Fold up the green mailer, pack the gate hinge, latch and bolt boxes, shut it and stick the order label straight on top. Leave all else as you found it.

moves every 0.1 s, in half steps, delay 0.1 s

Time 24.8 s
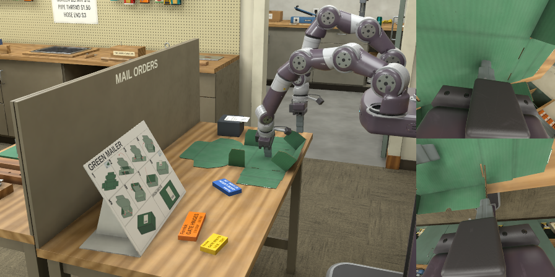C519 R601666736503599489533509594000e620543737 L562686720513591539531459585000e586576676

R518508578502500500500
R494520594504500501500
R482524593504500503500
R478526594505500505500
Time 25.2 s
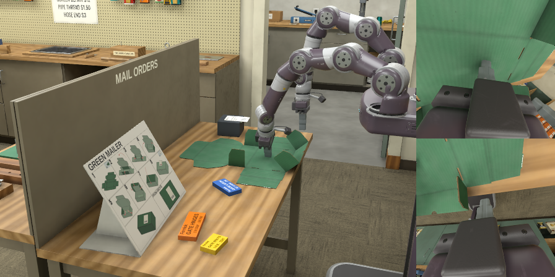C519 R603668752503599490533509594000e623544747 L562686720513591539531459586000e586576675

R478528594507500505500
R476528592506500503500
R474532590506500503500
R469550573510500503500
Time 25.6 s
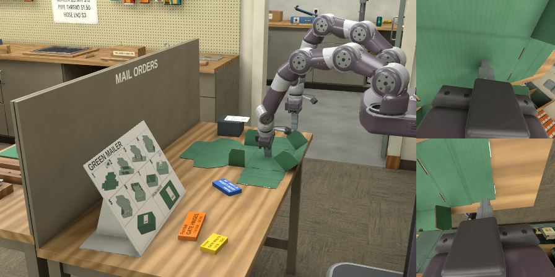C519 R598675773500600493533507594000e623553760 L562686720513591539531459586000e586576675

R466562551514500500500
R477542527
R493512507504502499500
hold
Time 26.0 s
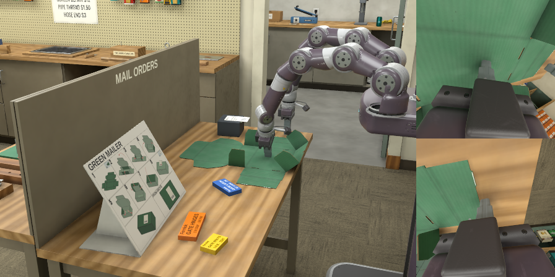C519 R592685782500600499533501594000e621566764 L562686720513591539531459586000e586576675

hold
R492512503504496499500
R485524508506496499500
R489522506506498499500
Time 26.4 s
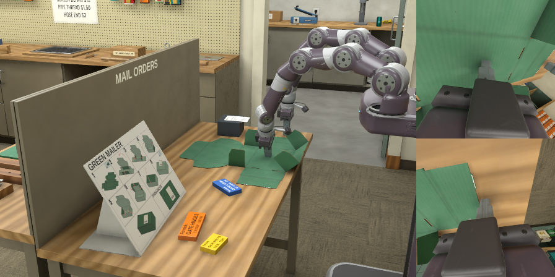C519 R591686783500600501532499595000e620567764 L562686720513591539531459586000e586576675

R496514503
hold
hold
R497504496
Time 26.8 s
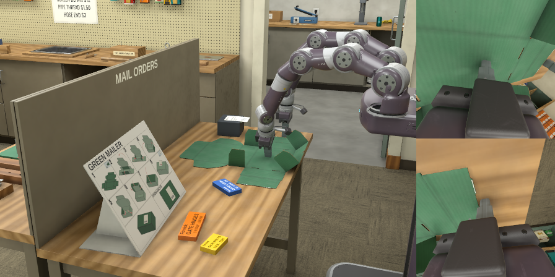C519 R590688783501600503532497595000e619570764 L562686720513591539531459585000e586576676

R497500492
R494500487
R496498482498500502500
R498498486490500503500
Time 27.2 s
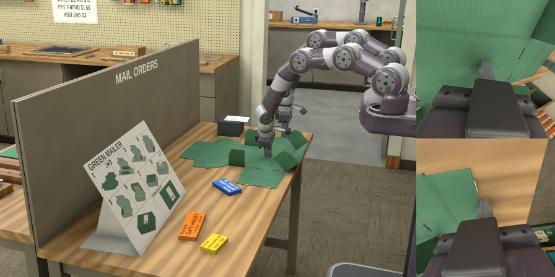C519 R589688782501600503532497595000e618570763 L562686720513591539531459586000e586576675

R499498494481500507500
R499496494473500510500
R499492492469500510500
R499488492469500510500
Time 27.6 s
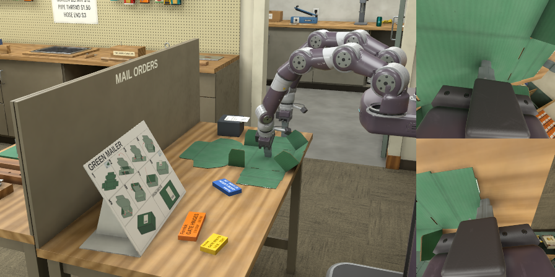C519 R589687781495599487531514594000e621571767 L562686720513591539531459586000e586576675

R499484490469500512500
R498480488477500509500
R498476484484500504500
R495472480
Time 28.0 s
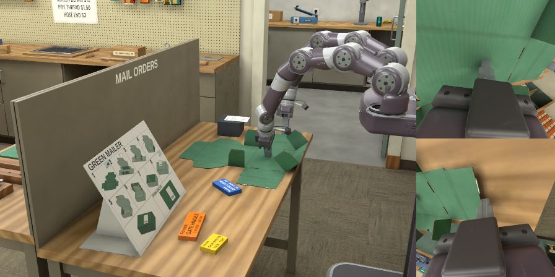C519 R588684780488594468530534589000e625572773 L562686720513591538532460586000e586576675

R495472476496500501500
R494474473
R495478474500500500500
R504496501510500497500
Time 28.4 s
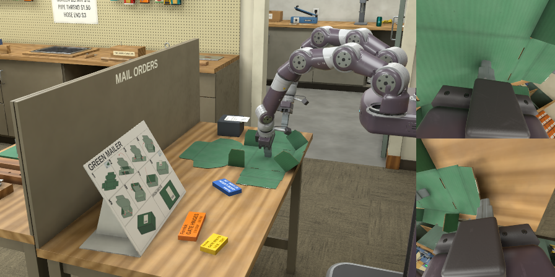C519 R587677777488593466529536588000e625567772 L562686720513591538532459586000e586576675

R514514532519500491500
R515524536523500491500
R509530525525500491500
R508532515525500491500
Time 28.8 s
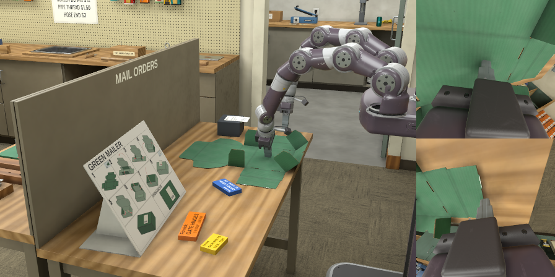C519 R589680782493597479531522592000e625566770 L562686720513591539531459586000e586576675

R506530511523500493500
R503518506516500496500
hold
hold
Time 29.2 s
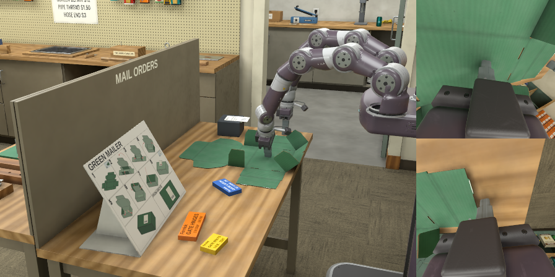C519 R590686784497600492531508595000e622569768 L562686720513591539531459586000e586576675

R499510492510500497500
R494520487517500494500
R491514481514500496500
R493502481502500500500
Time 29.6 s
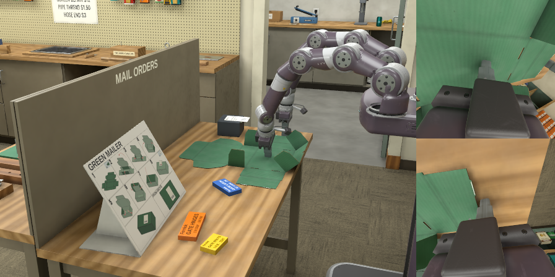C519 R589688782500600500531500595000e619570765 L562686720513591539532459586000e586576675

R496502486488500504500
R499500492479500507500
R499500492475500509500 L508512501
R499498492473500510500 L508512501500500498500
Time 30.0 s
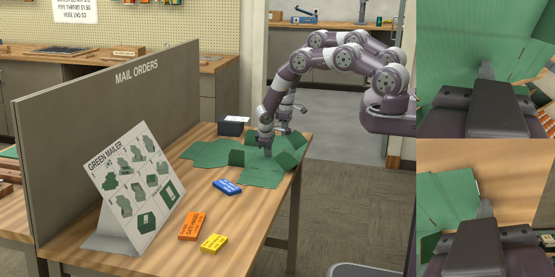C519 R589688780497599490531510594000e620570765 L562686720513591538532459586000e586576675

R499496492477500509500
R499492492481500507500
R499488492481500507500
R499486490481500507500
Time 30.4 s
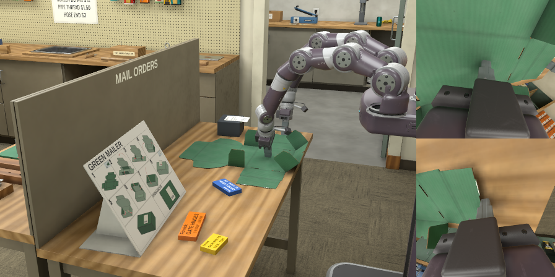C519 R588687779491596474531528591000e623573770 L562686720513591538531460586000e586576675

R498474488485500506500
R496460484488500504500
R492440467
R485424450496498503500
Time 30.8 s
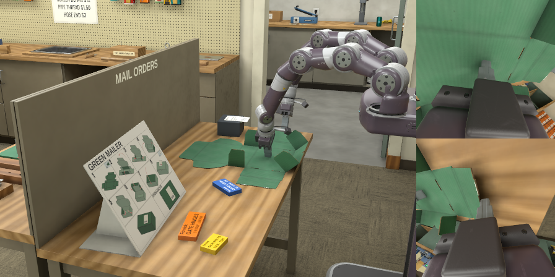C519 R587680777488593465530537588000e625571773 L562687720513591538531460586000e586576675

R479422436496498503500
R476426425494500501500
R471438415
R468452407
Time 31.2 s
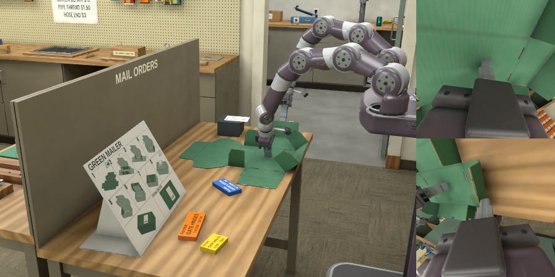C519 R583663763487592463529539587000e625555764 L562686720513591538531459586000e586576675

R467468404506500497500
R467482404514500496500
R468500409516498496500
R471514415515500494500
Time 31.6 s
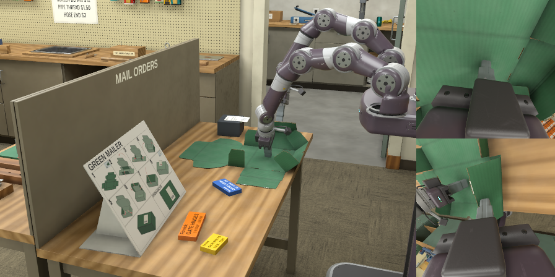C519 R576658742489595470530532590000e621547748 L562686720513591539531459586000e586576676

R474524423513500494500
R477528434512500496500
R487518463
R499502494
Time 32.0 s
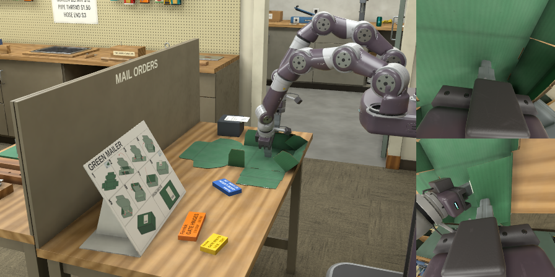C519 R571663726492598480531522593000e615549734 L562686720513591539531459586000e586576676

R512478531
R522460560496500501500 L508506499
R528458573 L505470491498498500500
R528458577 L501430480496496501500
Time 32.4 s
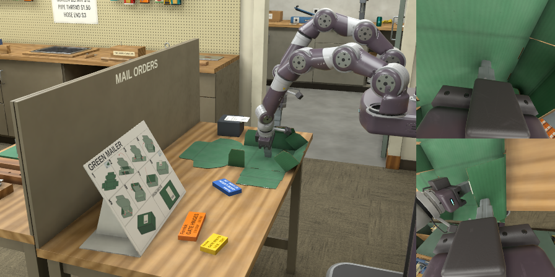C519 R573657734492597478531523592000e617546737 L562686719513591538531459586000e586576675

R527448567 L497408464492498503500
R523442551 L499410446486500504500
R514460528 L498414436484500504500
R503488504500500500500 L495422430482500504500
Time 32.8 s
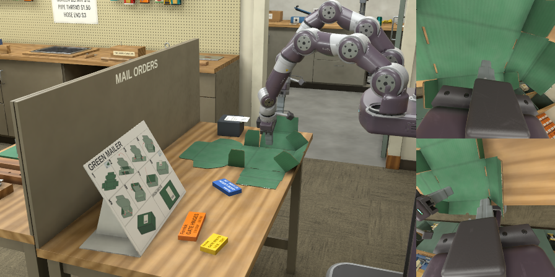C519 R578647748491597478531524592000e624538744 L562667711510594532531466589000e589558671

R481506460492500501500 L487438419482500504500
R461512422486500504500 L480456410484500504500
R453514407485500506500 L475478400484500504500
R455516405483500506500 L470494397486500504500
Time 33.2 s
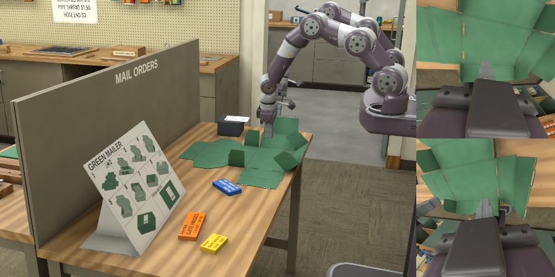C519 R572648737490595471531530590000e622540742 L558655693506597521531478592000e592544663

R458528413485500506500 L468502399486500504500
R463542418489500506500 L468506399486502504500
R468558428 L469514401486500504500
R472570439 L469522401486500504500
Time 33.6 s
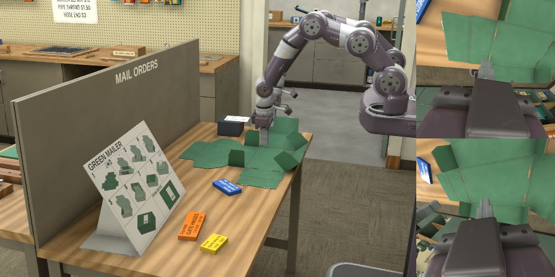C519 R563656718488592463529539587000e615548734 L551656671504599513532487594000e589542653

R480582456e461570479 L469532405486500504500e487512478
R488592473 L472540411488500504500e469536464
R494598489 L473554421490500503500e465546466
R499594496 L479570432491500505500
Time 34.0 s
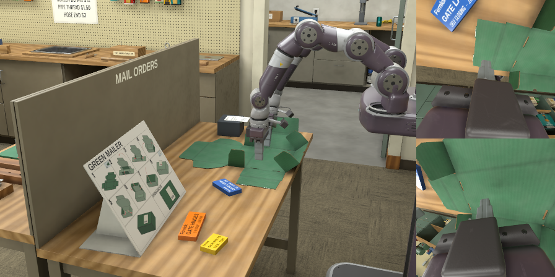C519 R560675709488592462529539587000e607563729 L544665651502600504532495595000e583548644

R502572502 L488584455492500503500
R502542502 L493584479496500503500
R502520502 L499554490
hold
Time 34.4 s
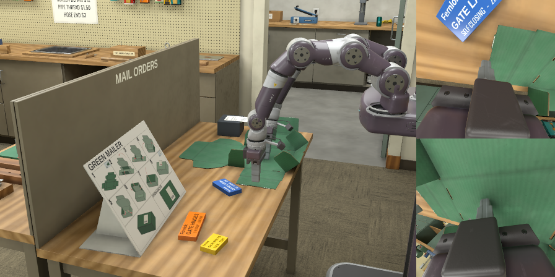C519 R559687709487592462529540587000e605576729 L541682642501600501532499595000e576563639

R502518502500500500500 L500502502
hold
hold
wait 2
L498500502
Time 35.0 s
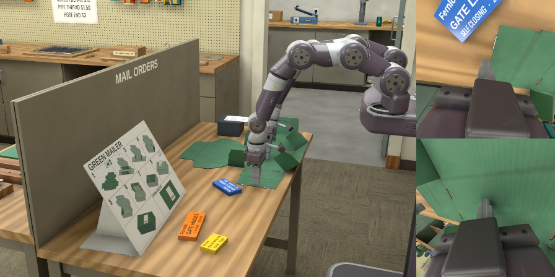C519 R559687709487591461529541587000e605577729 L541683642500600501532500595000e575565639

hold
hold
L498498502
hold
hold
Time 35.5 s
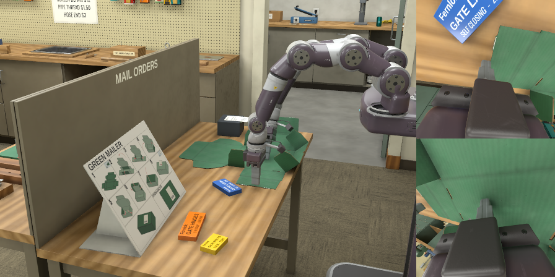C519 R559687709487591461529541587000e605577729 L541683642500600501532500595000e575565639

L496514499498500500500
L492528497496502501500
L494526499
L498516500
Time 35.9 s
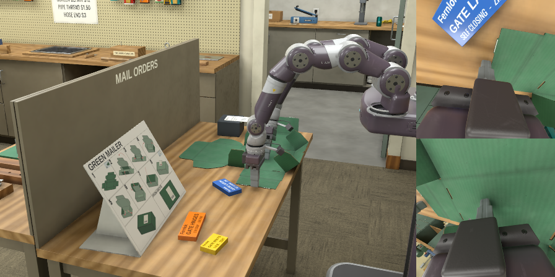C519 R559687709487591461529541587000e605577729 L540686642500600499533501594000e574568640

hold
hold
L501502504
L503500508
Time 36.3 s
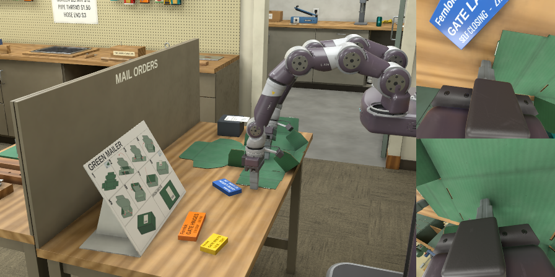C519 R559687709487591461529541587000e605577729 L540688642499600499533501594000e574570640

L504500514
L504500518
L504500512508500497500
L505498507519500493500
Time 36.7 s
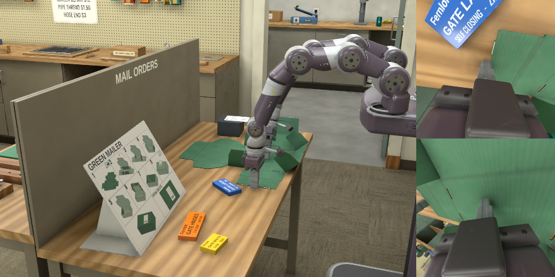C519 R559687709487591462529541587000e605577729 L540688644499600499533501594000e574569641

L505494507527500490500
L505492507531500488500
L505488509533500488500
L506484511531500488500
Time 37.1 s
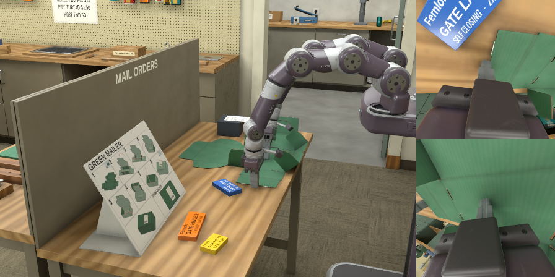C519 R559687710487592462529540587000e605576729 L541687644505598517532483593000e574571634

L506480513525500491500
L506476517517500494500
L507474519510500497500
L509472523
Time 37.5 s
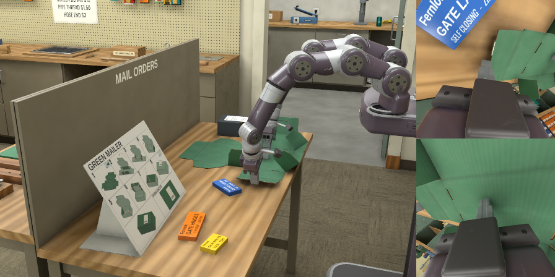C519 R559687710487592462529540587000e605576730 L541683645511593534531464588000e573571628

L512474529
L509478525500500498500
L500494498492500501500
L487508465483500506500
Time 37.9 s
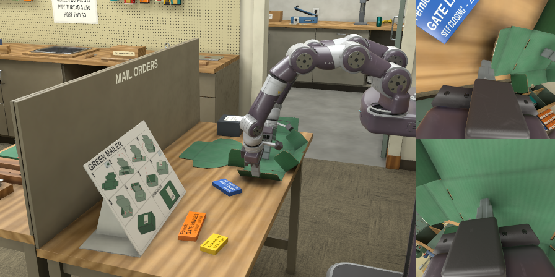C519 R559687710487592462529540587000e605576729 L542676649512593534530464588000e575566631

L487520463477500509500
L491528475475502509500
L496532484475502509500
L496530488477500509500
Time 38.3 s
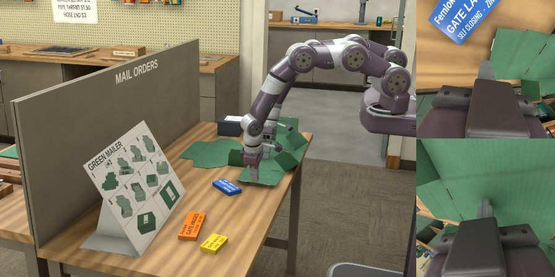C519 R559687710487592462529540587000e605576729 L540680643507598520532479592000e574566632

L497518496485500506500
hold
L500500500
hold
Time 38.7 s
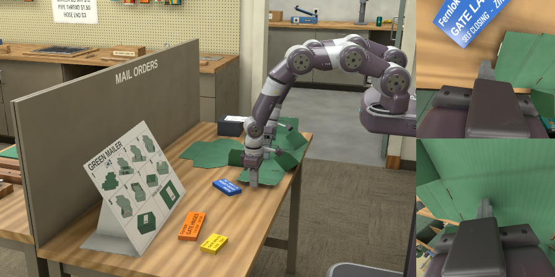C519 R559687710487592462529540587000e605576729 L540685641503600508533491594000e574568635

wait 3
L500500500
hold
hold
L505510507494498503500
L508520515488498504500
L508516517490500503500
